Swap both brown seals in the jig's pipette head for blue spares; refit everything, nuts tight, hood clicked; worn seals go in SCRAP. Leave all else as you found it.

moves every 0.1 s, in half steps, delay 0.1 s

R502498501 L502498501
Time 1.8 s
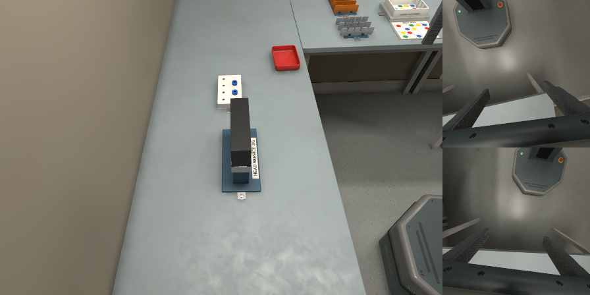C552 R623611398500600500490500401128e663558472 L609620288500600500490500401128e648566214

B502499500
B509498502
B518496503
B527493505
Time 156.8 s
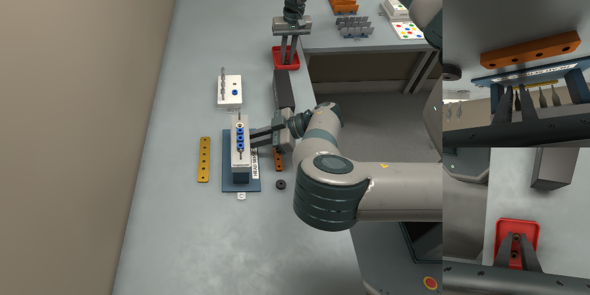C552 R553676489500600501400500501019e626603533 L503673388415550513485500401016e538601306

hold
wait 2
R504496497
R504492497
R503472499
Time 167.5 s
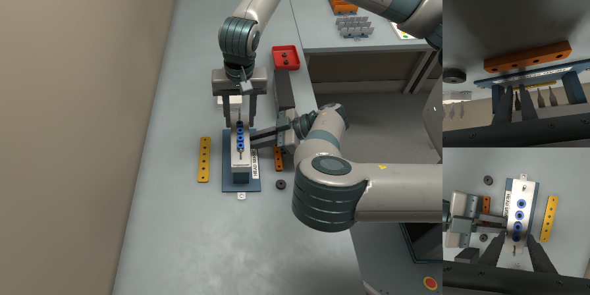C552 R505650387500600500400500501052e549576460 L508673386415550513485500401016e538602307

R476420489 L550466434499498481500e507460433
R450426479 L532452408499498472500e517436386
R419456469 L517440389500496463500e530418357
R399492463 L511436380499496461500e544412340
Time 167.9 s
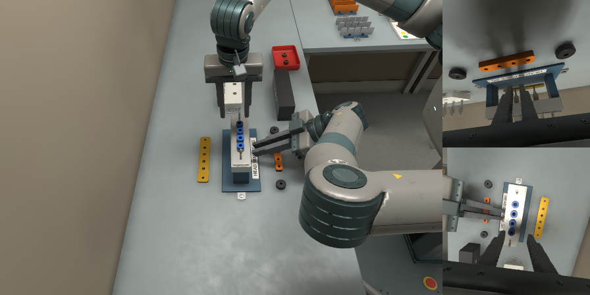C552 R500638386500600500400500501052e549571456 L515667376420559512486501401016e539596298

R395534463 L509432379498496458500
R402564467 L511432380498496458500
R425592475 L511430383498496458500
R446610482 L511430383498496458500e582440367
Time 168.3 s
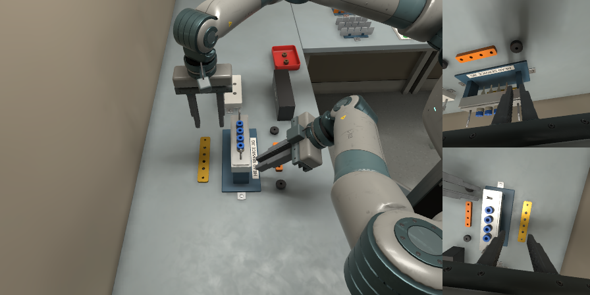C552 R483643380501600500400501501052e544576441 L517657356436576509489503401016e547582272

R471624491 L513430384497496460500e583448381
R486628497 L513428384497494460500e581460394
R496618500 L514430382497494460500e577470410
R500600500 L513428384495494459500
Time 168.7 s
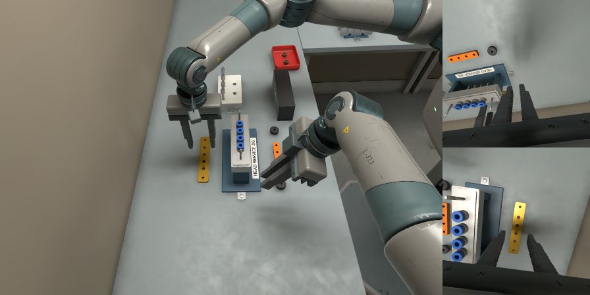C552 R478663378501600501400501501052e541588435 L518645336455589507492503400016e561573251

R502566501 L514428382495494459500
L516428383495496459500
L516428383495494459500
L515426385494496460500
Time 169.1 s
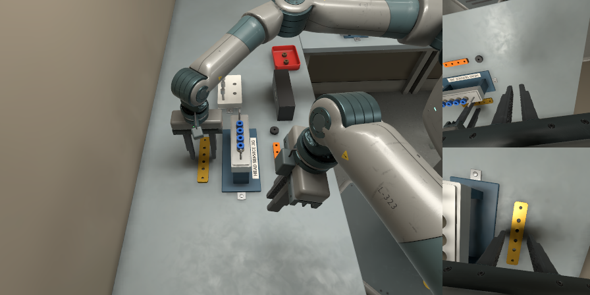C552 R478674378500600500400500501052e540596435 L520632314479598504496503400016e574569237

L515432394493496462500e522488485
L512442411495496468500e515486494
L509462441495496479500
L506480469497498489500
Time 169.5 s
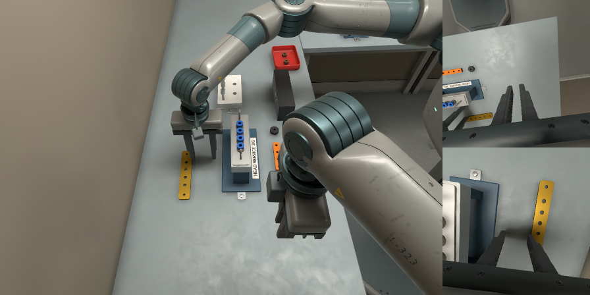C552 R477674378500600500400500501052e540596435 L521623299497600502498502400016e578568234

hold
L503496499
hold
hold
